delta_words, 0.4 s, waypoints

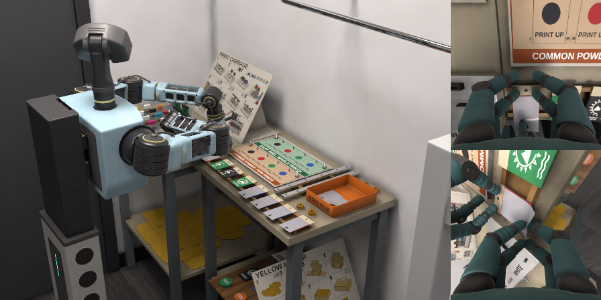R -128 1001 2001, 33 82 47, -46 58 -67, 0, tips 19 -7 132, 19 8 132, -19 5 133, -19 -8 132. L -31 994 2038, 15 99 8, 50 0 -86, 19, tips 19 18 131, 19 -18 131, -19 -18 131, -19 18 131. Base. Camera 1018, -1 44 90, 100 2 0

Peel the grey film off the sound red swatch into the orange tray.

R right 6 up 12 away 1 tipaway 0 open 1t500521489i500471483m500471481r500528483 L down 5 tipaway 0 close 1t500500500i500500500m500500501r500500500 B500500500
